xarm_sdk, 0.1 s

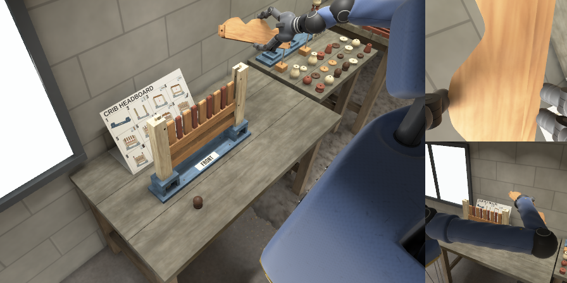R 865 -412 1154, 86 17 -49, -51 40 -76, 92, tips 0 -60 177, 15 55 178, -15 55 178. Base. Camera -76 482 1889, 55 -39 -74, -57 -82 1
arm.set_servo_cartesian([864.6, -412.3, 1154.2, -122.8, 25.2, -94.1])
arm.set_gripper_position(513)
arm.move_thumb(0.0, -59.7, 176.9)
arm.move_index(15.2, 54.7, 178.1)
arm.move_middle(-15.2, 54.7, 178.1)
base.move(0.0, 0.0, 0.0)

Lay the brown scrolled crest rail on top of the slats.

arm.set_servo_cartesian([858.2, -407.1, 1161.8, -122.3, 25.0, -94.0])
arm.set_gripper_position(430)
arm.move_thumb(0.0, -36.0, 175.0)
arm.move_index(15.2, 35.5, 176.4)
arm.move_middle(-15.2, 34.4, 176.2)
base.move(-31.4, 23.4, 0.0)
